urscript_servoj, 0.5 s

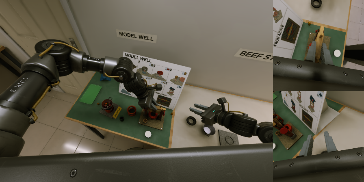R joints 13 85 -72 133 16 -19 -126, 373 -343 140, 67 43 -60, 54 -84 0, 31. L joints 83 5 -105 102 -42 -2 -106, 384 -120 155, -19 -54 -82, -94 33 0, 15. Torso joints 873. Base. Camera 121 -4 706, 56 -3 -83, -5 -100 0
servoj([0.2216, 1.4908, -1.2543, 2.3132, 0.2738, -0.3339, -2.1906]) # right
rq_move(182) # right
servoj([1.4408, 0.0793, -1.8385, 1.7721, -0.7290, -0.0279, -1.8524]) # left
rq_move(221) # left
set_torso([0.873])
set_base([0.000, 0.000, 0.0000])

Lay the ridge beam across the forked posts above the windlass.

servoj([1.4185, 0.0769, -1.8521, 1.7521, -0.7168, -0.0347, -1.8776]) # left
rq_move(255) # left
set_base([0.000, 0.000, 0.0001])
